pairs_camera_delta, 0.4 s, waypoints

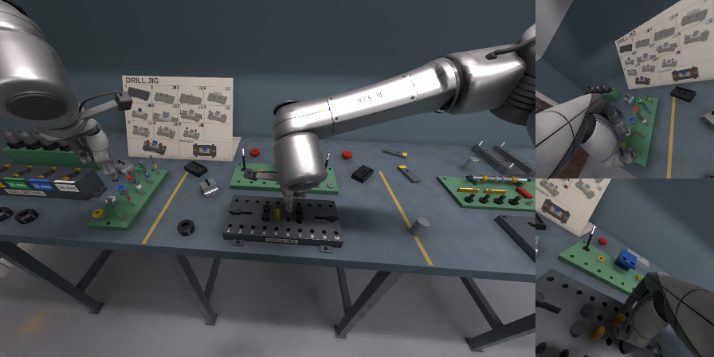R 60 63 541, -1 76 65, 26 -62 74, 11, tips 15 32 134, 16 70 136, 7 47 79, -11 44 71. L -341 -20 445, 0 76 65, 64 50 -59, 15, tips 15 -28 134, 16 -73 135, 7 -47 80, -11 -43 71. Base. Head 5 40. Camera 464, 0 -76 -65

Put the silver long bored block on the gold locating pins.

R: position x=+12 y=-61 z=+5 rotation rx=+0.0 ry=-1.3 rz=-1.3 grip=+4 thumb thumb_x=-1 thumb_y=-4 thumb_z=+0 index index_x=+0 index_y=+4 index_z=+0 middle middle_x=+0 middle_y=+0 middle_z=+0 ring ring_x=+0 ring_y=+0 ring_z=+0 | L: position x=+0 y=+0 z=-1 grip=-1 thumb thumb_x=+0 thumb_y=+0 thumb_z=+0 index index_x=+0 index_y=+1 index_z=+0 middle middle_x=+0 middle_y=+1 middle_z=+0 ring ring_x=+0 ring_y=+0 ring_z=+0
